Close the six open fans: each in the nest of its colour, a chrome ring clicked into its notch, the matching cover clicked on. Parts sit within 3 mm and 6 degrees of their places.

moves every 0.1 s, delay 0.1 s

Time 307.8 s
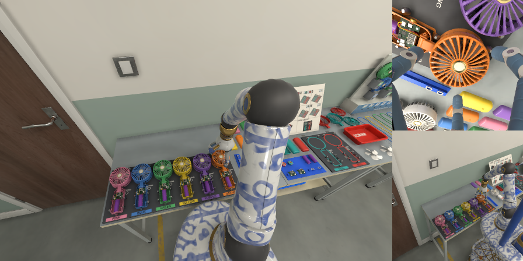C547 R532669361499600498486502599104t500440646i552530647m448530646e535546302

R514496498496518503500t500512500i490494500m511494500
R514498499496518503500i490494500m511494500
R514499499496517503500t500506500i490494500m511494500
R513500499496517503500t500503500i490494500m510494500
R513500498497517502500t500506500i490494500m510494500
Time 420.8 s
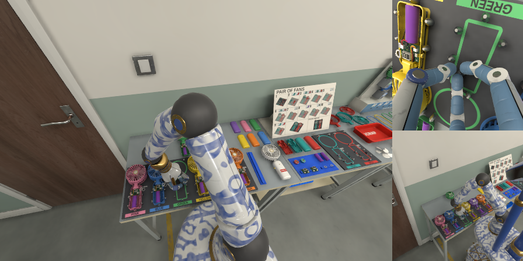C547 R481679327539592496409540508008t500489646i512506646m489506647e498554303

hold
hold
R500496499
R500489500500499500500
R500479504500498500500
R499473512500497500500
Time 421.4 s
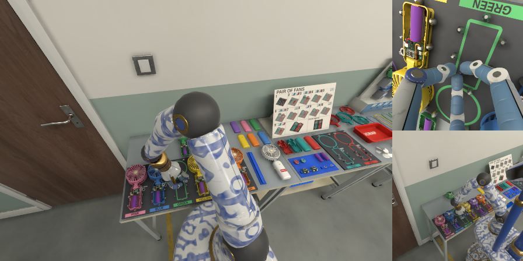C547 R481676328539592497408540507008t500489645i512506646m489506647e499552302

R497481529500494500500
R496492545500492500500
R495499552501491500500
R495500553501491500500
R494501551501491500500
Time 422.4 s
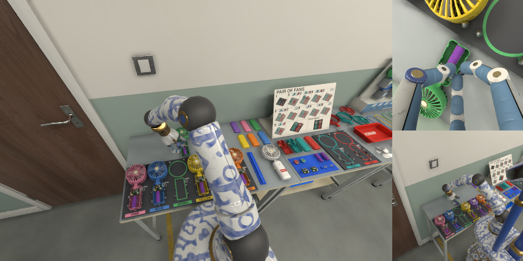C547 R475671374538592506410539482008t500489645i512506646m489506647e500565317

R500510501
hold
hold
hold
R501504498501494500500
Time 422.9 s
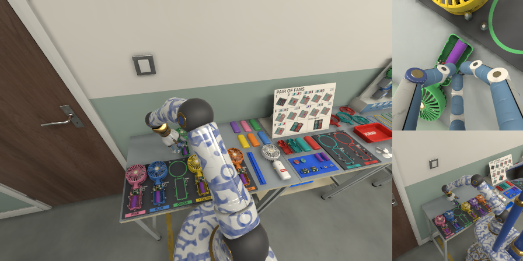C547 R475674376538592508410539481008t500489645i512506646m489506647e499568320

R503507498501490500500
R503507498500493500500
R502506499
R501505499
R501503498
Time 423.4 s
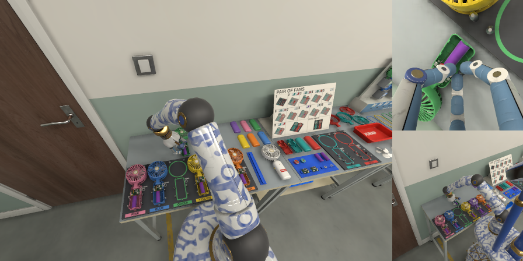C547 R475677376537592512412539473008t500489645i512506646m489506647e499567319

hold
hold
hold
R501501499
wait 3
Rt500499500i499500499m501500499
Rt500496501i501501500m498502500
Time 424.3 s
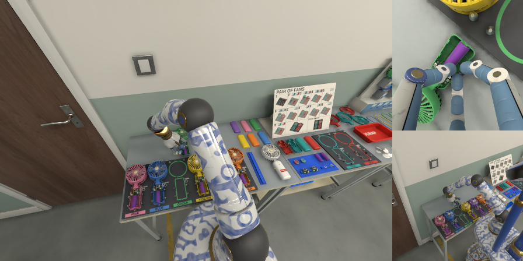C547 R476677376537592512412539473008t500489645i512506646m489506647e499568320

Rt500495501i502502500m497503500
Ri503502501
hold
hold
hold
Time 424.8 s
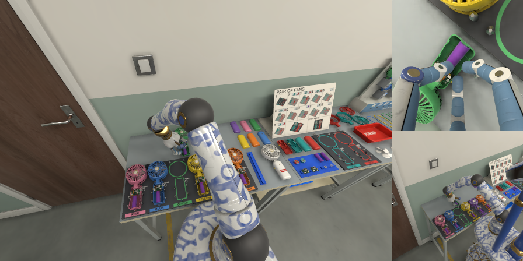C547 R476677376537592512412539473016t500484646i514508647m486508647e499568320

hold
R500498498
R499496498
R494495496
R489496494
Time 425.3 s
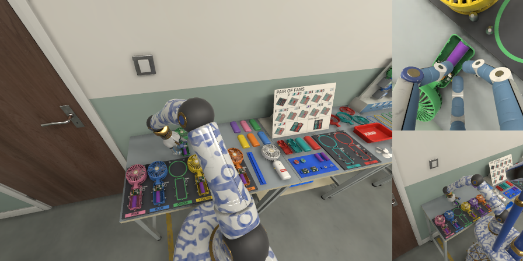C547 R475676376537592512412539473017t500484646i514508647m486508647e499567319

R488498494
R490500494
R495500496
R498500498
hold
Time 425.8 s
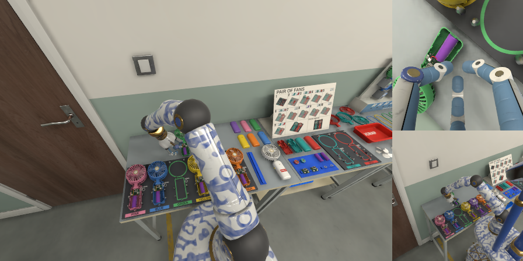C547 R470675374537592512412539473017t500484646i514508647m486508647e497568318

hold
R501495499
R501489498
R501481498
R501476498
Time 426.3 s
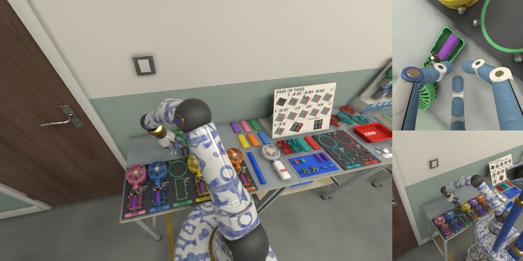C547 R470672374537592512412539473017t500484646i514508647m486508647e497567318

R500479499
R501486499500500501500
R501493499498500507500
R502497498496500514500
R503499499495500516500
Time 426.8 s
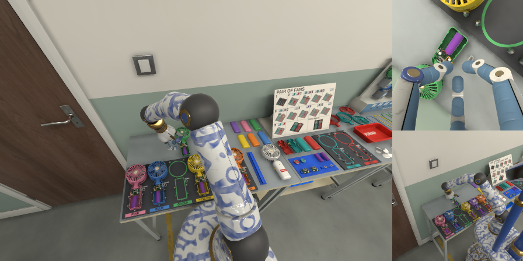C547 R470664374530595510409532472017t500484646i514508647m486508647e501562315

R503500499495500517500
R503500499495500517500
R503499499495500516500
R502499499496500510500
R500500499498500504500
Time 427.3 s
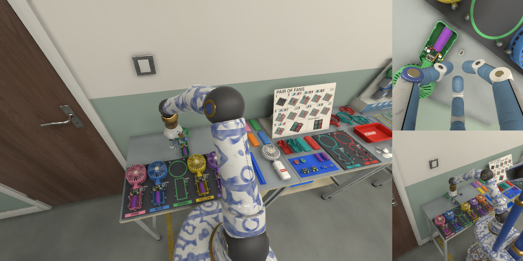C547 R470663374503600502404504471017t500484646i514508647m486508647e516557316

R500501498500500501500
hold
hold
R497505499501500496500
R494510499502501491500
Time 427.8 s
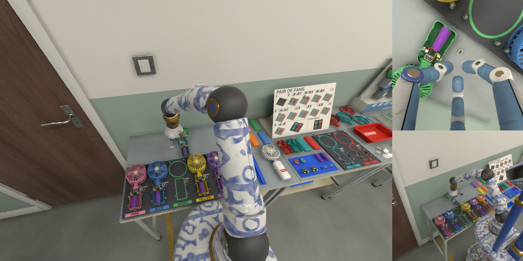C547 R470663374500600501404501471017t500484646i514508647m486508647e517557316

R491513499504502488500
R491515498505502485500
R491514498505501484500
R491514498505501484500
R491515498505502484500
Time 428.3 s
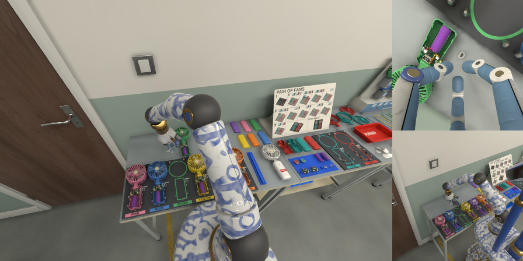C547 R466670374526596507407527474017t500484646i514508647m486508647e503564318

R491515498505502485500
R492514498504501488500
R493512498503501491500
R497507498
hold
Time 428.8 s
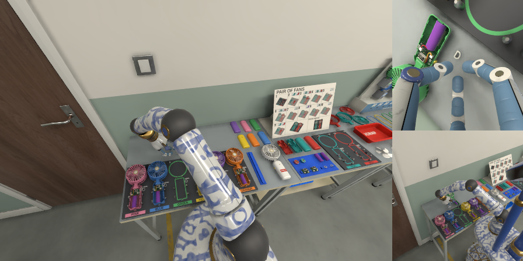C547 R462677374547588512415548479017t500484646i514508647m486508647e487576318

hold
hold
R506500498
R512500497
R516500497
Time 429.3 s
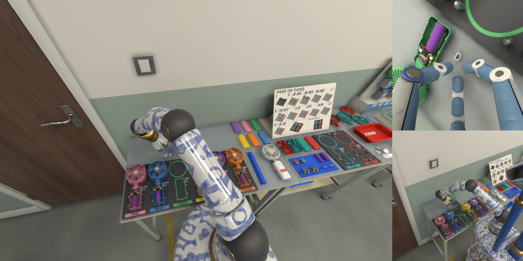C547 R464677374547588512415548479017t500484646i514508647m486508647e487576318

R516500497
R512504497
R506507498
R502506498
hold
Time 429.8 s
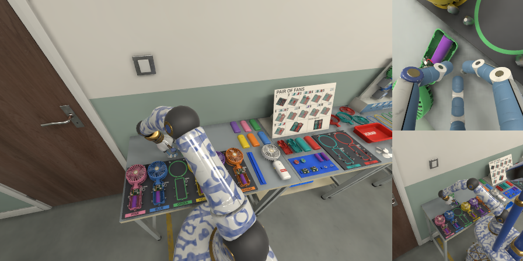C547 R470679373547588512415548479017t500484646i514508647m486508647e490573318

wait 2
R500501499
R501502499
R501503499
R501503498
R500502498
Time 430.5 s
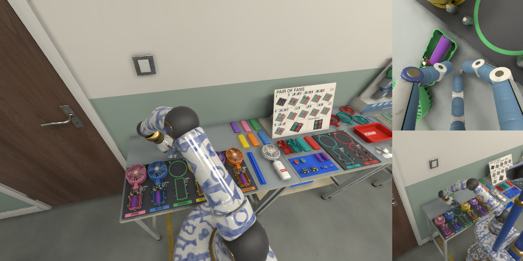C547 R470680373547588512415548479017t500484646i514508647m486508647e489574319

hold
R500501499
R501502499
R501502498
hold
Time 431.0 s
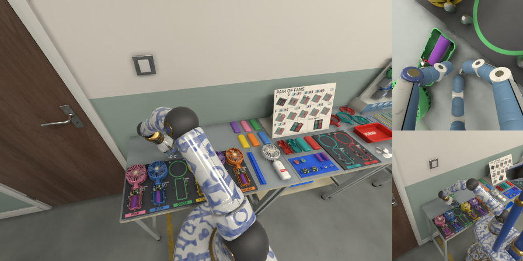C547 R470681373547588512415548479017t500484646i514508647m486508647e489574319

R500501499
R500502499
hold
R501501498
hold
Ri500501500
hold
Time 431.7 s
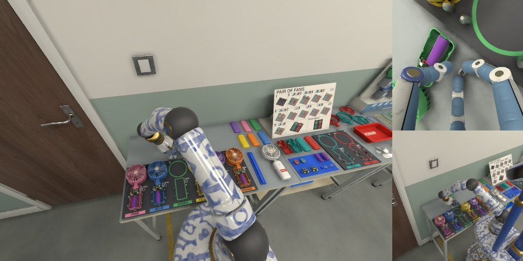C547 R470682373547588512415548479017t500484646i514508646m486508646e489574319

hold
Rm499500500
hold
R501500499
R501499499
hold
R500501499
Rt500505500i496497500m504498500
R501501499500499499500
Rm504498500
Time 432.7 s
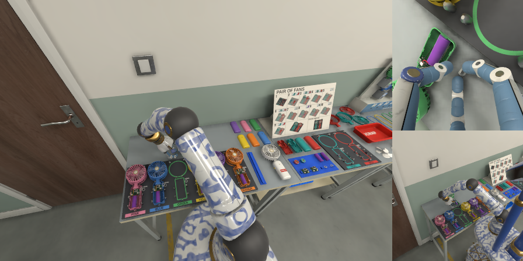C547 R470681373547588512415548479016t500484646i514508647m486508647e489575319

Rt500502499i497498498m503498498
Rt500502499i497499498m503498498
hold
Rm503499499
hold
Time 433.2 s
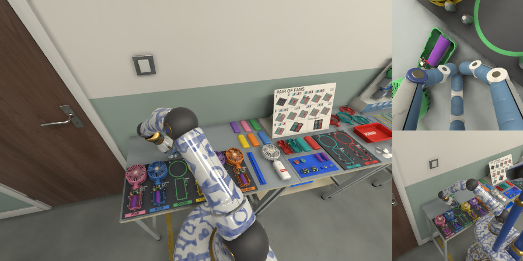C547 R470682373547587512415549478008t500489646i511505646m488506646e489575319

hold
hold
R500494498
R500489498500501500500
R501488498500507501500
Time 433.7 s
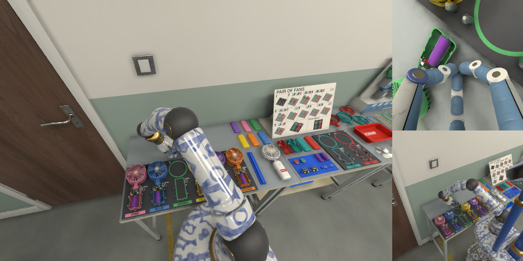C547 R470680373547587512415549478007t500490645i511505646m488506646e489574319

R501490499500514500500
R501492500500517500500
R501494500500518500500
R502494500500519500500
R502495499500519500500
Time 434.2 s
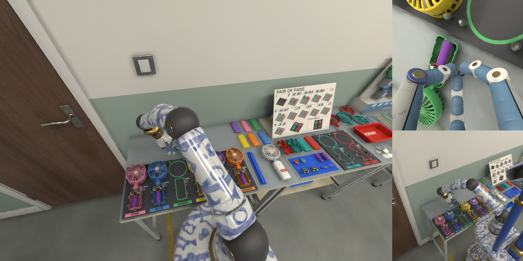C547 R470675373548587502413548496007t500490645i511505646m488506646e490576320

R503495499500519500500
R504495499500519500500
R504497499500518500500
R504497499501518500500
R506497499501519500500
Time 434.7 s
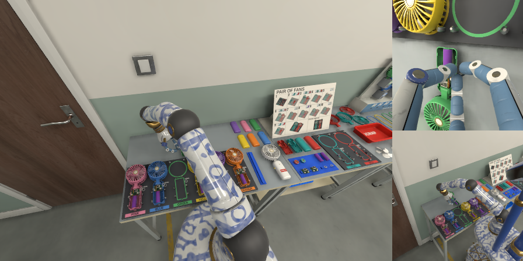C547 R471672373546587483418549530007t500490645i511505646m488506646e490580324

R507498499500519501500
R506499499500519501500
R506499499500519500500
R507500498500518500500
R507500498500518500500
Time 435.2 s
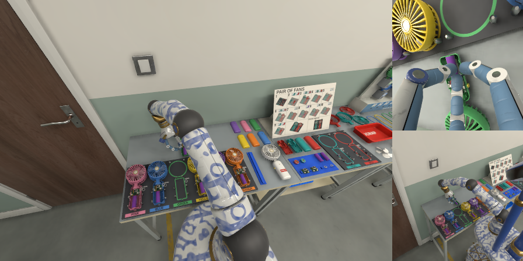C547 R473671374538587470432549555007t500490645i511505646m488506646e494583327

R507500498500519500500
R507500498500519501500
R507500498500519501500
R506501498500519500500
R506501498500519500500
